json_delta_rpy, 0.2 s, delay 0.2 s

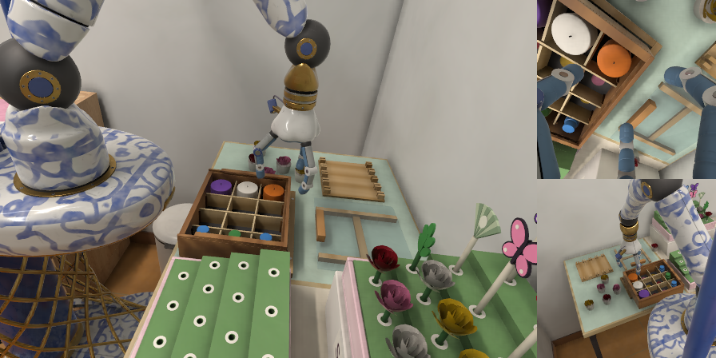R 460 103 897, 0 -1 -100, 100 8 0, 91, tips 0 -58 147, 45 26 147, -44 25 147. Base. Camera 441 -452 1247, -3 83 -55, 99 9 8

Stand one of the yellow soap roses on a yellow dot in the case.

{"arm": {"position": {"x": 9.2, "y": 30.5, "z": -4.1}, "rotation": {"roll": -0.2, "pitch": -0.3, "yaw": -0.9}, "grip": 0.42, "thumb": {"thumb_x": 0.0, "thumb_y": 4.8, "thumb_z": 0.0}, "index": {"index_x": -5.7, "index_y": -3.8, "index_z": -8.7}, "middle": {"middle_x": 6.7, "middle_y": -3.9, "middle_z": -8.2}}}
